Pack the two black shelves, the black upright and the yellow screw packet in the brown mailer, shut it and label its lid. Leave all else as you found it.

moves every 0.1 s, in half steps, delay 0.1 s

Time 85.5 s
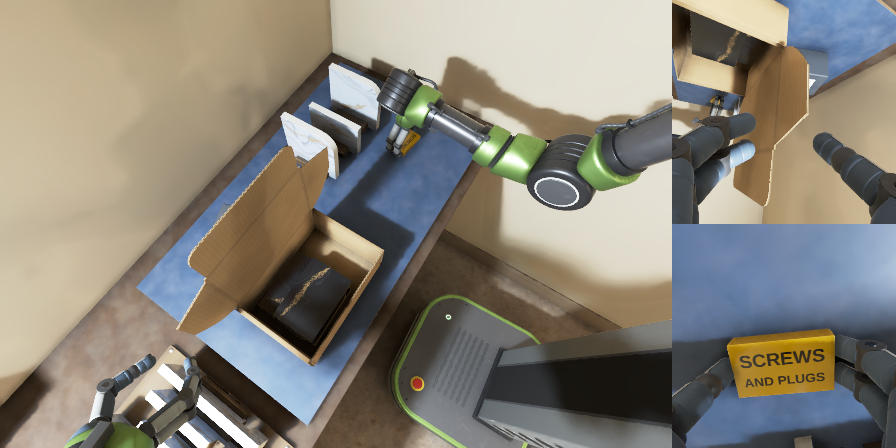C565 R538691398500600500433500426070t500456645i512542646m488543646e595632333 L437625253511563577401499515043t500531645i512470647m488470647e525629216

R478438465500488503500
R463440437500480503500
R451446414502474501500
R441450400500470503500
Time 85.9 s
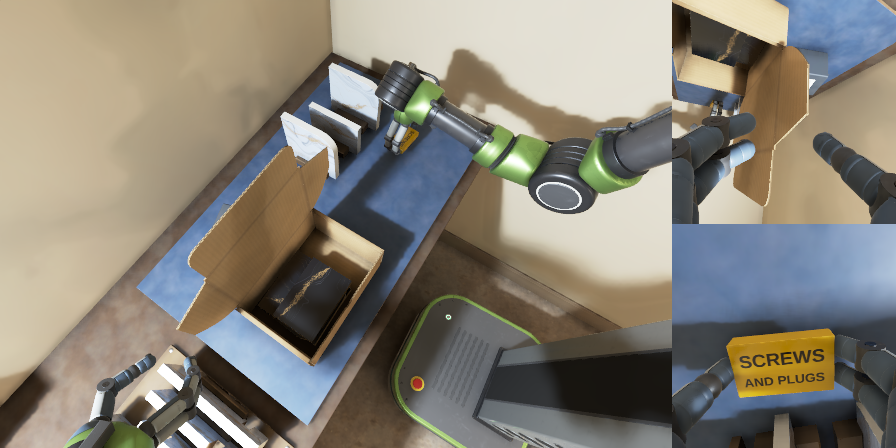C565 R533681391499600500439500421070t500456645i512542646m488543647e595632330 L437625254511563577401499515043t500531645i512470647m488470647e525629216

R437454395500468503500
R437456392500468503500
R438458393500468503500
R439458391499468504500
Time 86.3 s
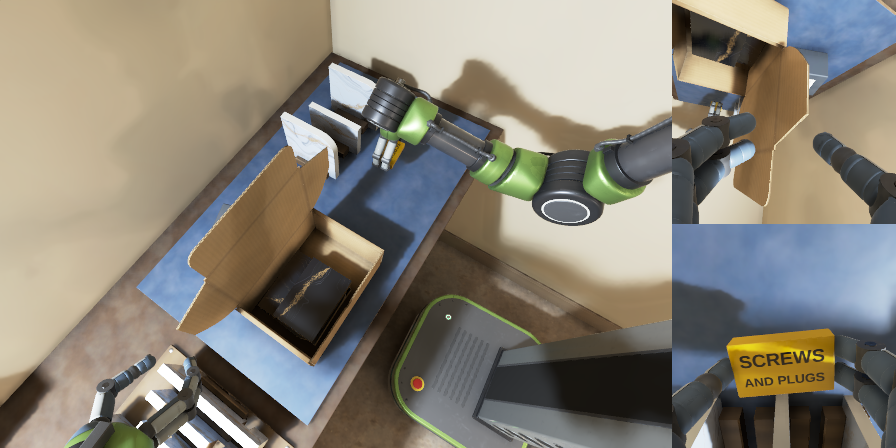C565 R522673373498600501455500411070t500456645i512542646m488543647e594633324 L437625253511563577401499515043t500531645i512470647m488470647e525629216

R437458392499468504500
R437460392499468504500
R437462392500468503500
R438466390500468503500
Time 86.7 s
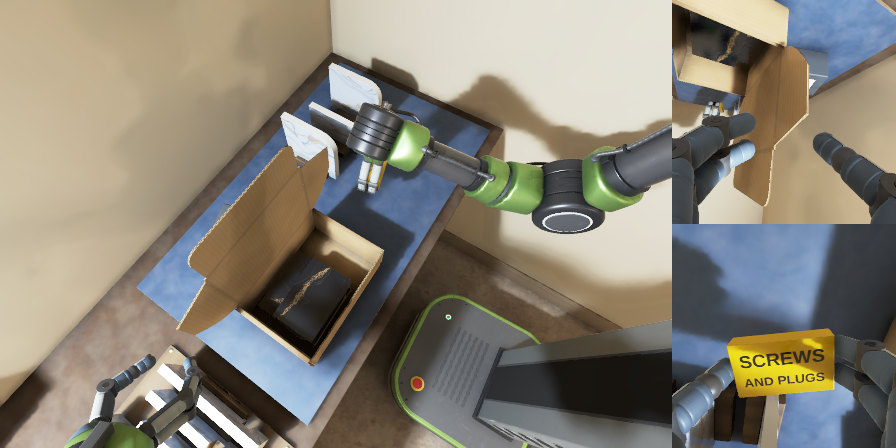C565 R510666354496600501473500404070t500456645i512542646m488543647e590632320 L437625253511563577401499515043t500531645i512470647m488470647e525629216

R440472387502470501500
R442478384502470501500
R444486382500472500500
R444494382500474497500
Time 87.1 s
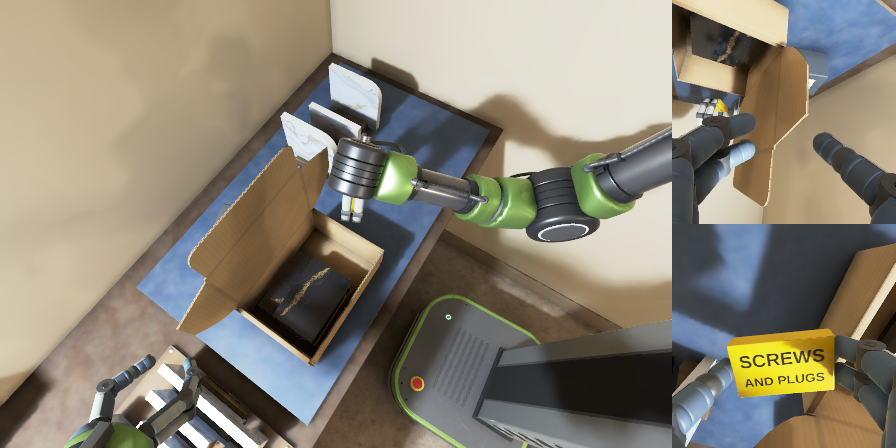C565 R501662337495600502489501401070t500456645i512542646m488543647e585630316 L437625253511563577401499515043t500531645i512470647m488470647e525629216

R446506382500476497500
R446516382500478497500
R448528383498478496500
R450534387498480496500
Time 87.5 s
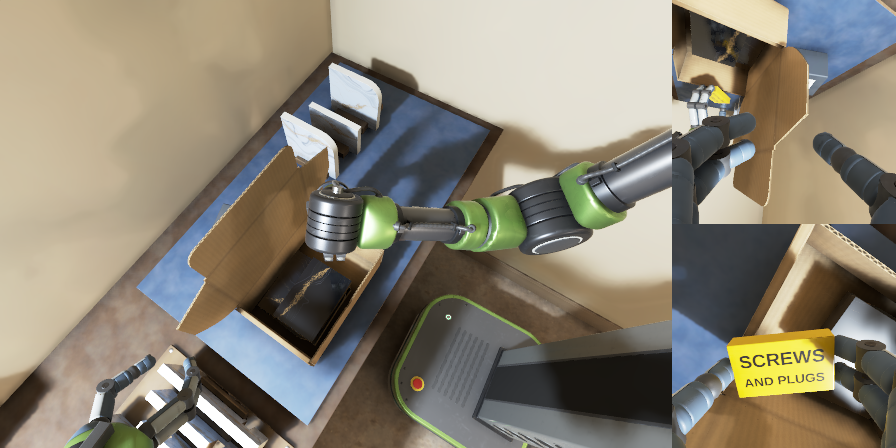C565 R490663316497600502504502400070t500456645i512542646m488543647e577626309 L437625253511563577401499515043t500531645i512470647m488470647e525629216

R458540397498482496500
R464540411498484496500
R476538434497488498500
R485536455498492499500
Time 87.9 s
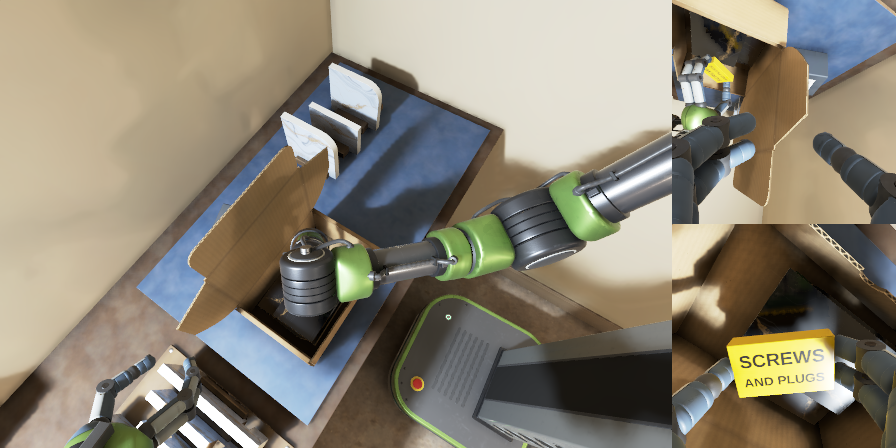C565 R481670296500600501517501401070t500456645i512542646m488543647e567620300 L437626253511563577401499515043t500531645i512470647m488470647e525629216

R494536477
R500532490499498502500
R501522498
hold
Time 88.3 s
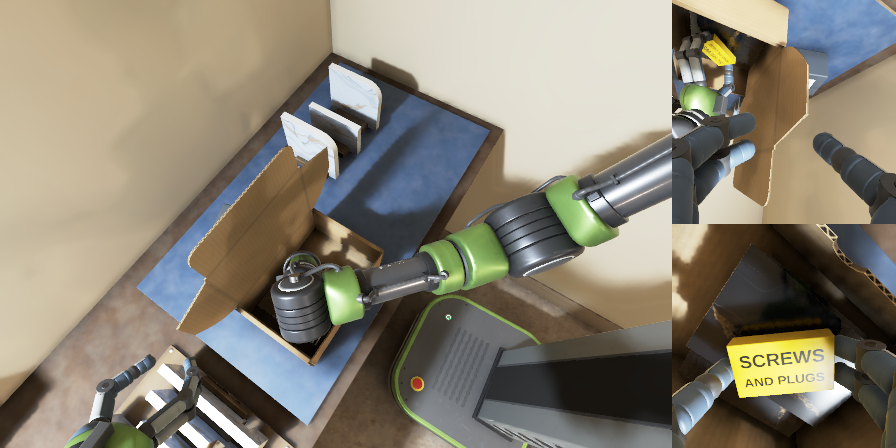C565 R480676291501600500519500402070t500456645i512542646m488543647e566619299 L437625253511563577401499515043t500531645i512470647m488470647e525629216

hold
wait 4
R503496502
hold
hold
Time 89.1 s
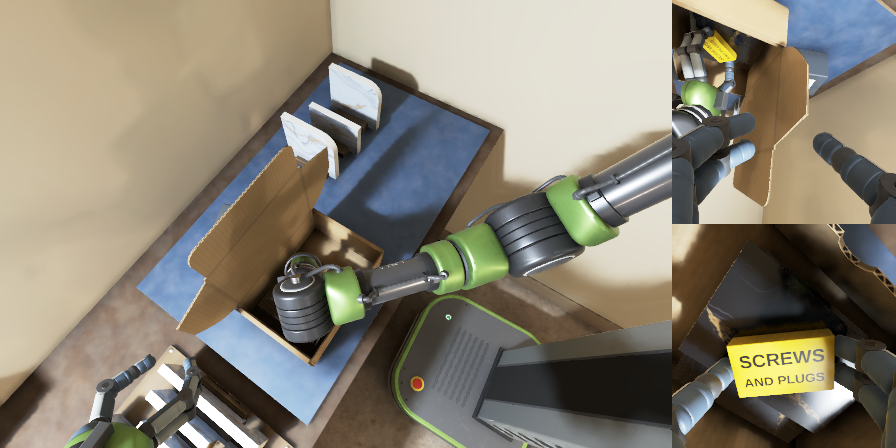C565 R480677291500600500520500402070t500456645i512542646m488543647e566619299 L437625253511563577401499515043t500531645i512470647m488470647e525629216

hold
R503494500t500508500i500493500m500494500
R503488500t500503500i500498500m500498500
R503478500t500499500i500501500m500501500
R503470502t500498500i500502500m500502500
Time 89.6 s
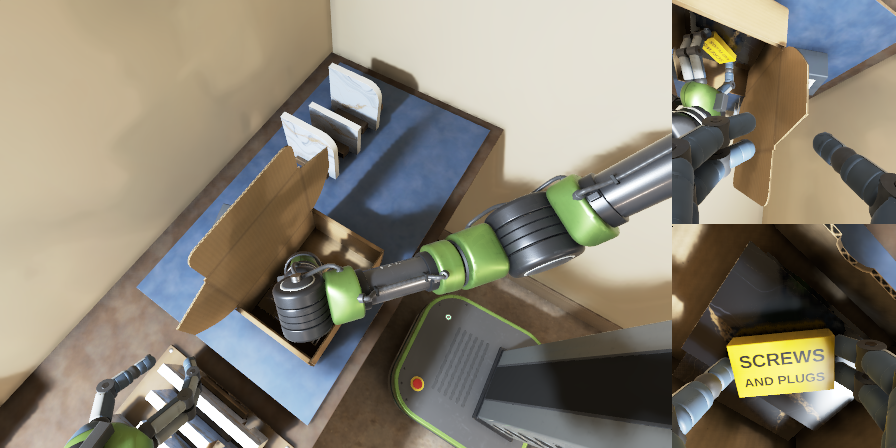C565 R480676291500600500520500402071t500455645i512543647m488543647e566619299 L437625253511563577401499515043t500531645i512470647m488470647e525629216

R503460502t500497500i500503500m500503500
R503454502t500496500i500504500m500504500
R503462500t500496500
Rt500498500i500503500
